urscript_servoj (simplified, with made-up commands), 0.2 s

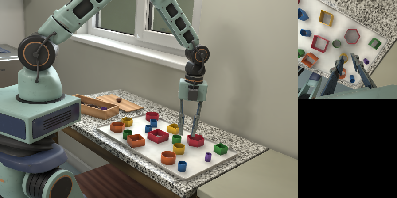R joints 53 40 5 100 -5 40 -68, 362 -380 90, 0 1 -100, 39 -92 -1, 31. Torso joints 371. Base. Camera -702 -750 557, 85 43 -31, 47 -88 6
servoj([0.9304, 0.7043, 0.0954, 1.7514, -0.0808, 0.7002, -1.1918])
rq_move(198)
set_torso([0.371])
set_base([0.000, 0.000, 0.0000])

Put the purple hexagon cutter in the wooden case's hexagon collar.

servoj([0.9777, 0.7636, 0.0633, 1.6358, -0.0595, 0.7489, -1.1713])
